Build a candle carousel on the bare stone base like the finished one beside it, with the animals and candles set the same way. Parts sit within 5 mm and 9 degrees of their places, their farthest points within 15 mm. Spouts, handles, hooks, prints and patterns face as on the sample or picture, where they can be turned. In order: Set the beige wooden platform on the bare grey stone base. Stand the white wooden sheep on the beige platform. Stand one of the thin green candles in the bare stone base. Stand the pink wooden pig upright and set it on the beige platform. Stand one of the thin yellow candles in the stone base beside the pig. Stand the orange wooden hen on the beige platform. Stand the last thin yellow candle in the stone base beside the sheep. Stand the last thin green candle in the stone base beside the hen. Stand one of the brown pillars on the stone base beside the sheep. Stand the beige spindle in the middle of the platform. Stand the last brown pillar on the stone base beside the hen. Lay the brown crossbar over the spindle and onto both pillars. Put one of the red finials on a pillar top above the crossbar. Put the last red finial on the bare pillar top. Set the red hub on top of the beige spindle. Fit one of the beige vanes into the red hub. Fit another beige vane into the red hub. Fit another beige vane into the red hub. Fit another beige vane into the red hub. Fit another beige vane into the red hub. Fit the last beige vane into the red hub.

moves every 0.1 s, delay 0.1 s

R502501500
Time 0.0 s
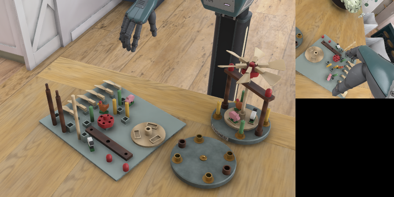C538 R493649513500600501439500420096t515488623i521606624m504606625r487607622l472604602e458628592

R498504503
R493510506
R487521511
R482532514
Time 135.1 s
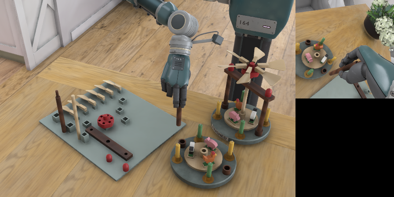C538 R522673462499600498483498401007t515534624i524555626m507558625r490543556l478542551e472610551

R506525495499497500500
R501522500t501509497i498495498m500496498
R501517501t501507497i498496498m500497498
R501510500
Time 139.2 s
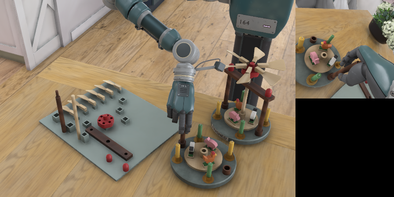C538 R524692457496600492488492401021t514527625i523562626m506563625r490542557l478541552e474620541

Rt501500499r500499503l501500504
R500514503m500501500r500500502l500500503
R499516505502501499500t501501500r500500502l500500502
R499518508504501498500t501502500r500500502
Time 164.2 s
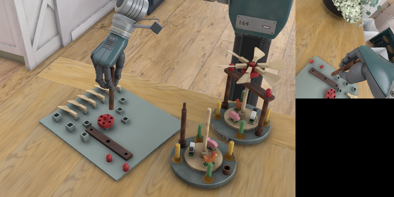C538 R474655462497600498440496420007t515534624i524556625m506557625r490541558l479541552e471608564

R552495482500492500500e508484472
R553496482500492500500t501508498r499502499e509487471
R552499482500492500500e511489469
R552501481500491499500e512491468
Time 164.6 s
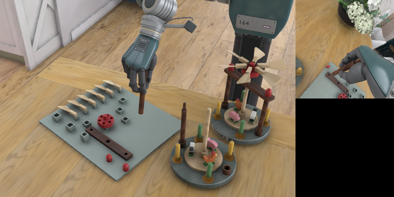C538 R496653454498600498451497413007t515534624i524556625m506557625r490542557l478541552e474602552

R552503481500491499500e514491467
R551505482500492500500
R552507482500492500500
R551510482499492500500
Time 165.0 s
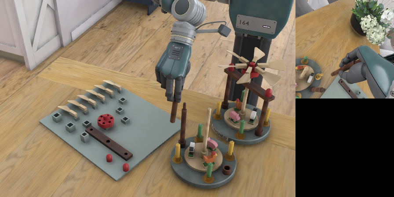C538 R519654445498600498462497407007t516534625i524556625m506557625r490543556l478541552e480598537

R550514482499492500500
R549518483500491499500
R547524484500491499500e523505468
R540532486500492500500
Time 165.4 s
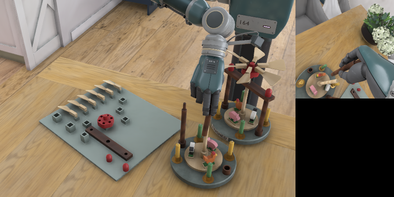C538 R540659437499600497475497403007t516534625i524556625m506557625r490543556l478541552e489599521

R533538489500492500500
R520542493499494499500t500509497i499495498l500501499
R508541497499496500500t501511497m500495498
R502530500t501511496
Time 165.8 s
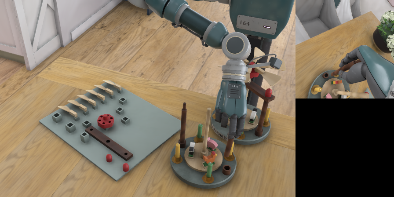C538 R554675432500600497486497401007t516534625i524555625m506557625r490543556l478542552e497606510

R501519501t500507498i499497499m500496498
R502509501
hold
hold
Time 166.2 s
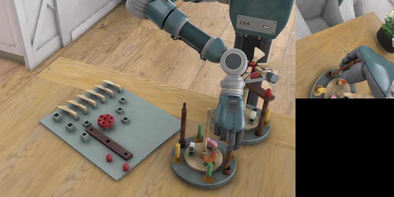C538 R554684432499600497487497401007t515534624i524555625m506557625r490543556l478542551e497612508

hold
R500501501500500498500
R500502501500500496500
R500502501500500495500
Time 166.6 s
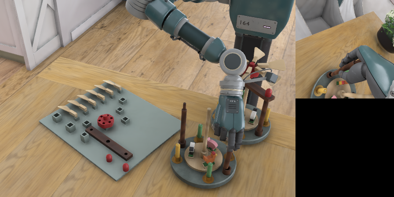C538 R554685432501600497487497401007t515534624i523556625m506557625r490543556l478542551e496612509

R500502500500500496500
R501501500500500497500
hold
hold
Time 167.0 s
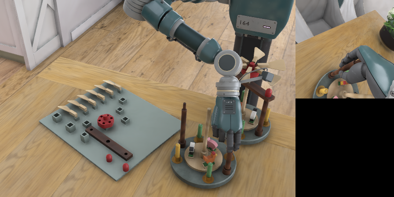C538 R554685432507600497487498401007t515534624i523556625m506557625r490543556l478542551e494614510

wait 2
R501502501500500501500
R501503502501500502500
R501505501
R501506500
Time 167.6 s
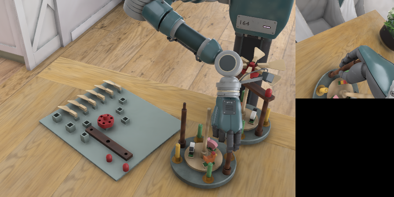C538 R554686432506600498487499401007t515534624i523556625m506557625r490543556l478542551e495614510

R501508501
R501509501
R501510501t501509497m499495498
R501511501t501511497i499496498
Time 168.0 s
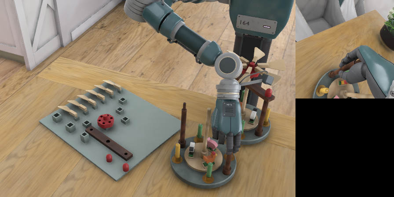C538 R554687432505600498487498401007t515534624i523555625m506557625r490543556l478542551e495615509

R501510501i499495498
hold
hold
Ri499496499
R501506501499500500500t500508498i500497499m500497499
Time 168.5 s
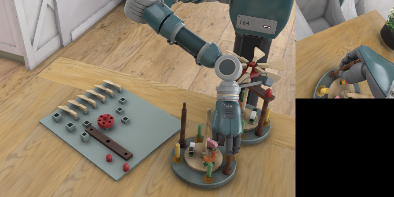C538 R554689432505600498487498401006t516535624i523555625m505557624r490543556l478542551e495616509

R500508500497501501500t500503499i500499499m500499499
R500510498494501503500t500499500i500501500m500501500
R501511498494500503500i500502500m500502500
R501512498496500501500t500500499i500503501m500503501
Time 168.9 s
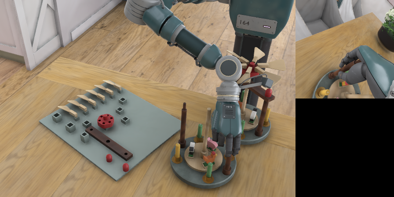C538 R554690431503600492487492401010t516531625i524555625m505557624r490543556l478542551e495617509

R500513498t500501499i500503500m500503500
R499513498t500499499i500508500m500506500r500499501l500499501
R499515498t500496499i500511500m500509500r500500503l501498504
R500517498t500496500m501508501r500498506l500499503
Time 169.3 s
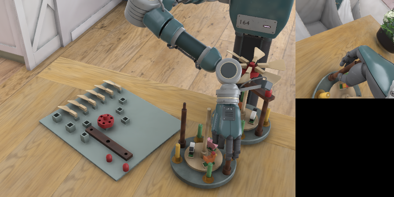C538 R554691430503599489487490401021t516526624i524562625m505562624r490542557l478542552e495619509

R500517500r500499503l501498505
Rt499499500r500497504l500500503
R499517502501501501500r500498504l500500503
Rt499501499l500500502
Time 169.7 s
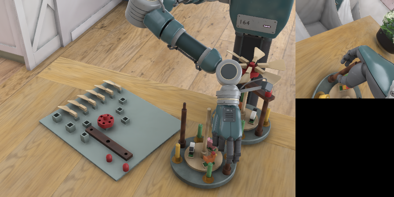C538 R554691429503599489487489401031t515522624i524568625m506568625r490540562l478540557e495619508

hold
R500516502t500502500r500501501
R500513502t500503500r500501501l501500501
R500510503r500501501
R500509505503500501500
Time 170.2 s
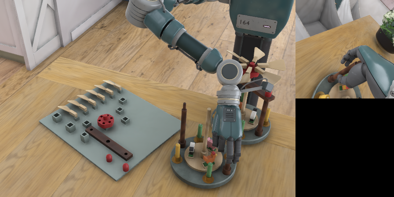C538 R554691429503599489486489401031t515522624i524568625m506568625r490540565l478540559e496619508

R500508507504500502500t499503500l500499501
R500504506503500502500
R500500504t500501500
R501500502
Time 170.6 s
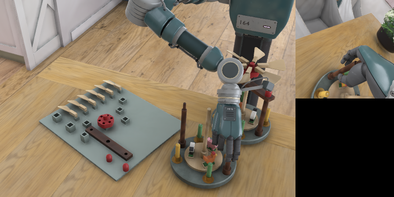C538 R554691430501600493487493401028t514525624i524568625m506568625r490540566l478539560e496618508

Rt501499500
hold
hold
R501491501
R501478501e499482504
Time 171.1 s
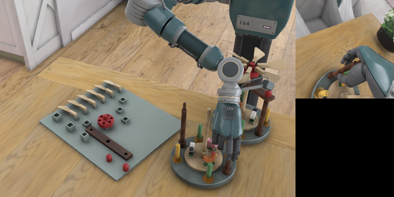C538 R554690431501600493487493401029t515525624i524568625m506568625r490540566l478539560e496617508

R501463501e500473506
R501454501t500497500i500504500m500504500
R502450501t500495500i500506500m500506500
R502451501
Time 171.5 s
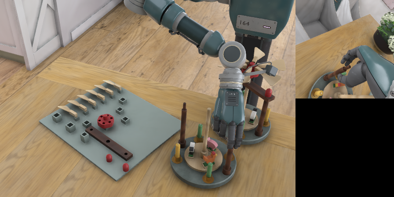C538 R553676431501600493486493401031t515524624i524569625m506569625r490540566l478539560e495608511

R499461502
R494472503501502500500
R480483508501504501500
R466490514500505501500
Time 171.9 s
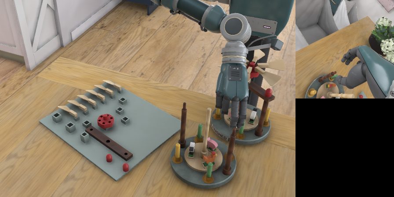C538 R552658432501600493485493401040t515520624i524574625m506574625r490540566l478539560e495599515

R456497519501507500500e477497531
R452502519501508500500
R453506519501508500500
R453510519501508501500
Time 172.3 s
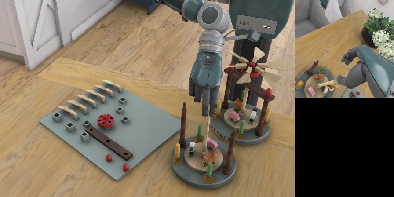C538 R534656439500600494476494403040t515520624i524574625m506574625r490540566l478539560e485598527

R453512519501508501500
R453513519501507500500
R453515519501507500500e486509532
R454518519501508500500
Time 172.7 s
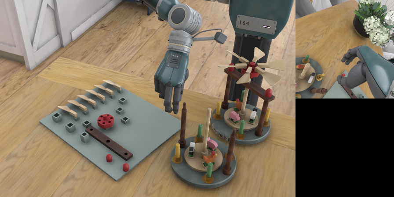C538 R513660447499600495465495407040t515520624i524574625m506574625r490540566l478539560e477604542

R456520518501508501500
R457523517501508501500
R458525516501508500500
R458528516501508500500
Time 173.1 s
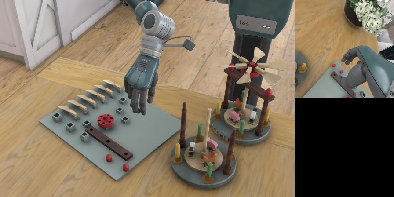C538 R493669455499600497454497411040t515520624i524574625m506574625r490540566l478539560e472609554

R461532516501508500500
R464535515501508500500e497511513
R469540512501508500500e498510507
R473543510501508500500
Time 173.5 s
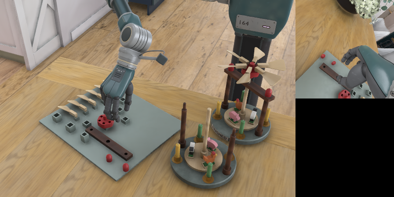C538 R475683462499600499444499417040t515520624i524574625m506574625r490540566l478539560e470616562

R480546508501507500500
R487545506500507501500
R494536503500505501500
R499524501500503500500
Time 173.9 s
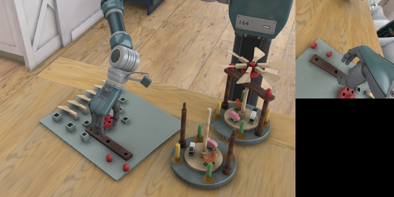C538 R465702466499600501435500424040t515520624i524574625m506574625r490540566l478539560e469622560

R501512501
hold
hold
hold
